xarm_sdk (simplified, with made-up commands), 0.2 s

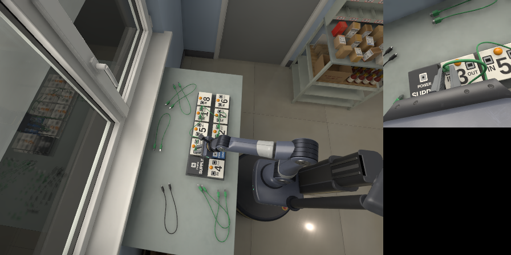R 572 -56 861, 58 -1 -81, -1 -100 0, 15. Base. Camera 559 245 1935, 5 -38 -93, -99 -13 -1
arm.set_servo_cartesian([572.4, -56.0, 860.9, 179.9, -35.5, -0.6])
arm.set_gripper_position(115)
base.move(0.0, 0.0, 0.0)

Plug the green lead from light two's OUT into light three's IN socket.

arm.set_servo_cartesian([572.1, -55.9, 860.7, 179.9, -35.5, -0.7])
arm.set_gripper_position(0)
